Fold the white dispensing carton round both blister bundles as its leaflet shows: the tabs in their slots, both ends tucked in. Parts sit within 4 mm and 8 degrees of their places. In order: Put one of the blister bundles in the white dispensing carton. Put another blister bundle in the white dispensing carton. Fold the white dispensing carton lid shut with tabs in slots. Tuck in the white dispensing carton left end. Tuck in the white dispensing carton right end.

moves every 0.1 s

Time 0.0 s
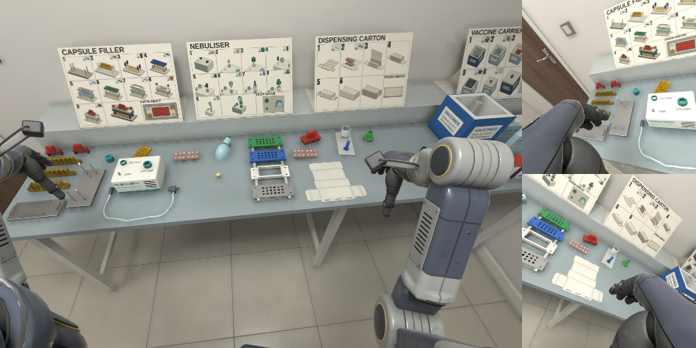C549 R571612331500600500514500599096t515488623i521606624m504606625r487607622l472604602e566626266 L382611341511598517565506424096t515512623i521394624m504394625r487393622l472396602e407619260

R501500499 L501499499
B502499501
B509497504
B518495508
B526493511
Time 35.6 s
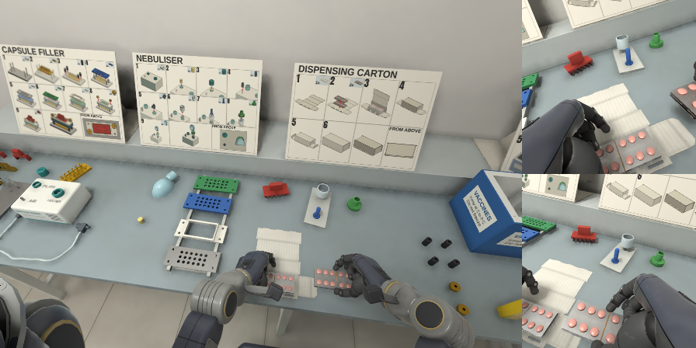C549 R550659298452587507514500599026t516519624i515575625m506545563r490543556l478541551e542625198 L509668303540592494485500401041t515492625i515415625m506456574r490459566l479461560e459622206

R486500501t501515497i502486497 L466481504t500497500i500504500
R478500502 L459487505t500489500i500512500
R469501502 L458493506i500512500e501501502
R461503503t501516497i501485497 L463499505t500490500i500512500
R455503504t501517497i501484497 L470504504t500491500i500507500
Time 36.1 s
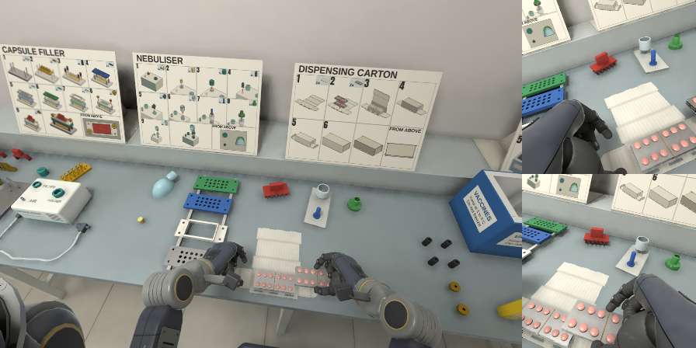C549 R536660299452587507514500599026t516519624i515575625m506545563r490543556l478541551e544623194 L488663306540591494485500401025t515482625i515427626m506456574r490459566l479461560e458622206

R455504504 L481508503500500499500t500491500i500505500
R458505504 L489508501t500501500i500502500
R465506503501501500500 L495505500t500497499i500508499r500500499l500500499
R473507502 Lt500497500i500503500
R482507501t500515497 Lt500493499i500505499
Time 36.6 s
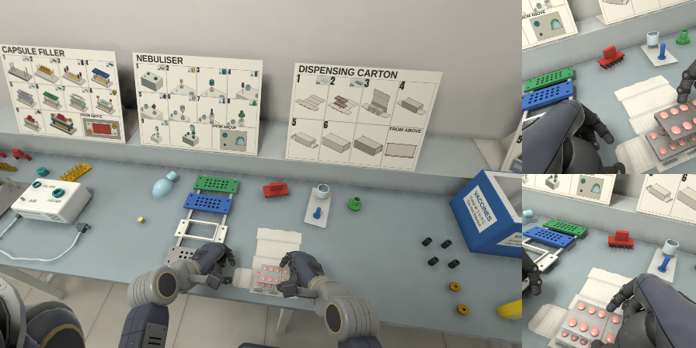C549 R515663302452588507515500599025t516519624i514575625m506545563r490543556l478541551e544624194 L482666307541591494485500401014t515475624i515435625m506456574r490459566l478461559e458623207

R490507501 Lt500498500i500499500l501500500
R496505500i502485497 Lt500499500r500500501
hold
hold
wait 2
L500500499
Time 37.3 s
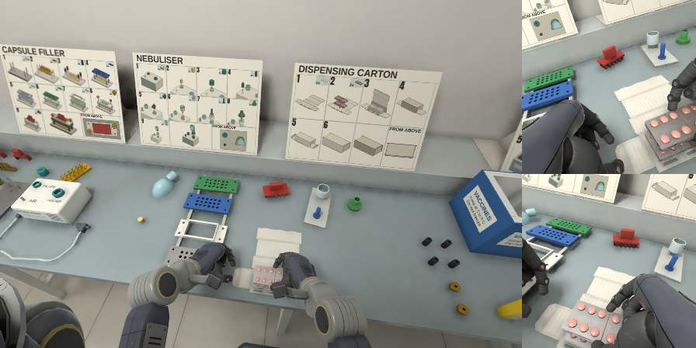C549 R512665302452587508515500599025t515519624i515575625m506545563r490543556l478541551e544624195 L483666307541591494485500401012t515472624i516435625m506456574r490459566l479461559e458623207

L500501499
hold
hold
hold
R501503499
R501507499
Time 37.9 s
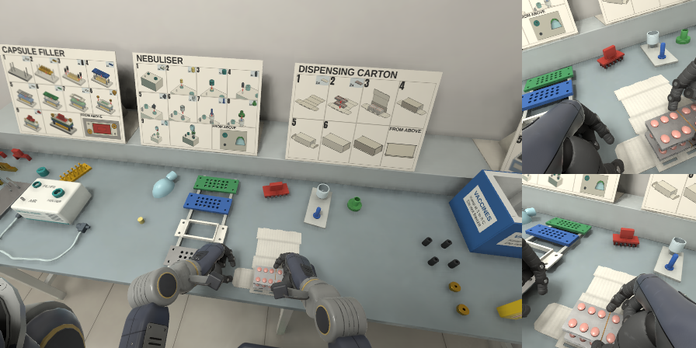C549 R512666302452587508515500599025t515519624i515575625m506545563r490543556l478541551e544624195 L482666306541591494485500401012t515472624i516435625m506456574r490459566l479461559e458623207

R500510499
R500511500 L501500499
R500509500 L506501499
R500504500500499500500t500511498i502488498 L512504498
Rt500504500i501496500 L518511497
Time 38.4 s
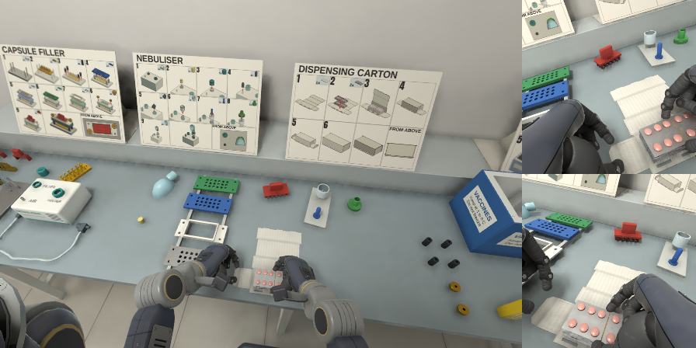C549 R512670302452587507514500599026t515519624i515575625m506545563r490543556l478541551e545624195 L486667306541591494485500401012t515472624i516435625m506456574r490459566l479461559e458622206

Rt500499500i500501500 L521517497500501501500
R500500499t500498500i499502500 L516518498
Rt500497500i499503500 L509517498
R500499499t500496500i500504500 L504513499
R500496501t500491500i500509500m500499505r500498503l500500503 L501509498500500500500
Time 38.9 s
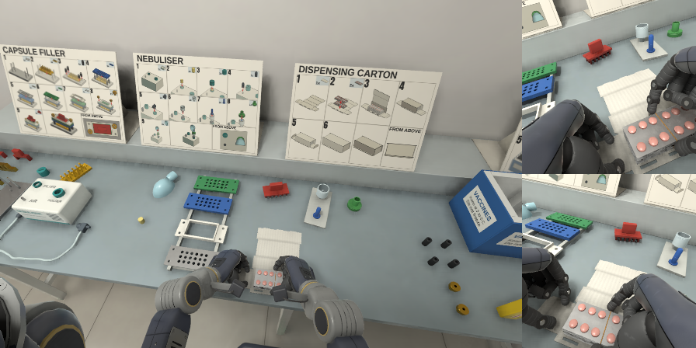C549 R512670302452587507514500599032t515515624i514579626m506545563r490543556l478541551e545624196 L492674306540591494485500401012t516472624i516435625m506456574r490459566l479461559e457623207

R499491506498500500500i500507500m500498507r500498506l500499503 L502510498
R497486514497500500500t500506500i500494500m500499511r500498510l501498508 Lt499498500i500502500r500500499
R495486525495500500500t500514500i501489500 L502509499t499494499i500507499m500500498r500500498l500500498
R493488535494500499500t500513500i501489500 Lt499489497i501511497m500500497r500500497l500500497
R492493542494500499500t500511500i500487500r500500501 Li501511497m500500497r500500497
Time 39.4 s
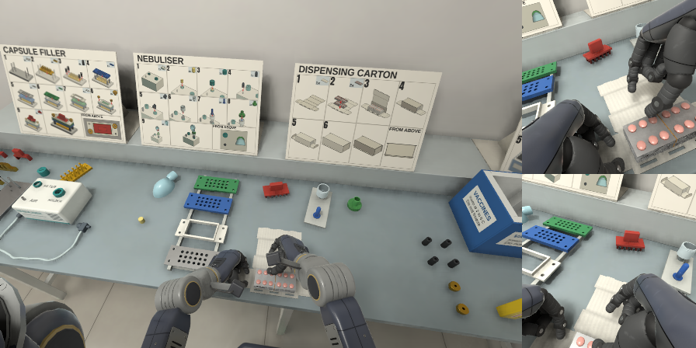C549 R510664315453588500514507599021t515522624i515574626m506543574r490540566l479539559e549631211 L492675306540591494485500401005t517469623i516442624m506456572r490459564l479461557e457623207

R491498545493500499500t500500499i500497500 Lt499491498i501505498m500500497r500500497l501500497
R490503545493500499500t501506498i501492498m500500499r500500498l500500499 Lt496507502i498491502m500500502r500500502l500500502
R490506544493500499500t500503500i500496500m500501500r500499500l500500501 Lt495509503i498489503r500500502
R491510539494500499500t500502501 Lt495510503m500500502
R493513532495500500500t499501501m500500501r500500501l500500501 Lt495510503i499491503m500500502r500500502l500500502
